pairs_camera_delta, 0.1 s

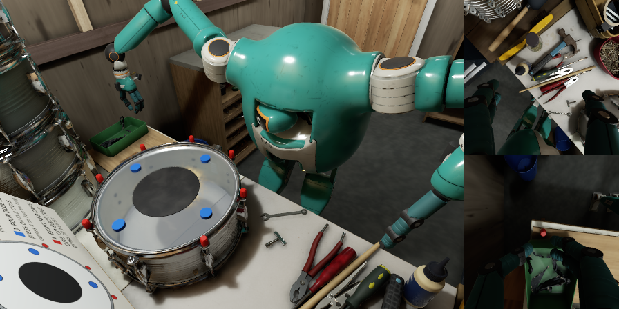R -428 -203 1127, 7 77 63, 87 26 -42, 26, tips 0 -22 145, 12 21 147, -12 21 146. L 301 111 380, 8 78 62, -98 17 -9, 126, tips 0 75 146, 12 -74 146, -12 -74 146. Base. Camera 1378, -7 -77 -64

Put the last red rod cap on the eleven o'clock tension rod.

R: position x=+1 y=+5 z=+4 rotation rx=-0.1 ry=-1.2 rz=-1.0 grip=-1 thumb thumb_x=+0 thumb_y=+0 thumb_z=+1 index index_x=+0 index_y=+0 index_z=+0 middle middle_x=+0 middle_y=+0 middle_z=+1 | L: position x=+0 y=+0 z=+0 thumb thumb_x=+0 thumb_y=+0 thumb_z=+0 index index_x=+0 index_y=+0 index_z=+0 middle middle_x=+0 middle_y=+0 middle_z=+0 | base forward=+0 left=+0 turn_left=+0.0
